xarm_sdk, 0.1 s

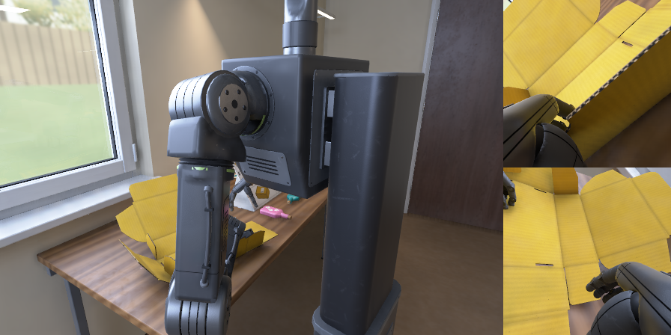R 417 -230 93, -15 -6 -99, 75 64 -15, 79, tips 13 -7 104, 18 85 105, 3 86 105, -11 86 102, -23 84 88. L 316 22 10, 2 0 -100, -100 9 -2, 81, tips 12 8 104, 17 -88 105, 4 -99 103, -11 -85 103, -23 -85 87. Base. Camera -269 504 552, 63 -72 -29, -75 -66 -1
right.set_servo_cartesian([417.3, -229.8, 92.6, -171.1, -3.2, 129.7])
right.set_gripper_position(837)
right.move_thumb(13.0, -6.6, 104.5)
right.move_index(17.5, 85.1, 105.0)
right.move_middle(3.4, 85.8, 105.3)
right.move_ring(-10.6, 85.9, 102.2)
right.move_little(-23.5, 84.4, 87.7)
left.set_servo_cartesian([316.0, 22.2, 10.3, -178.6, 0.2, -95.0])
left.set_gripper_position(850)
left.move_thumb(12.1, 7.6, 104.1)
left.move_index(17.3, -87.6, 104.7)
left.move_middle(4.1, -98.5, 103.1)
left.move_ring(-10.6, -84.7, 102.5)
left.move_little(-23.0, -84.6, 87.4)
base.move(0.0, 0.0, 0.0)

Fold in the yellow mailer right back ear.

right.set_servo_cartesian([469.4, -234.1, 72.7, -164.6, -6.0, 120.2])
right.move_thumb(13.5, -5.8, 104.7)
right.move_middle(3.2, 85.2, 105.0)
right.move_little(-23.6, 85.6, 87.5)
left.set_servo_cartesian([314.5, 22.9, 3.8, -180.1, 0.2, -95.2])
left.set_gripper_position(526)
left.move_thumb(13.1, -18.8, 106.7)
left.move_index(17.3, -74.5, 107.7)
left.move_middle(3.5, -82.3, 106.1)
left.move_ring(-10.6, -83.7, 102.5)
left.move_little(-23.0, -83.6, 87.9)
base.move(0.0, 0.1, 0.0)
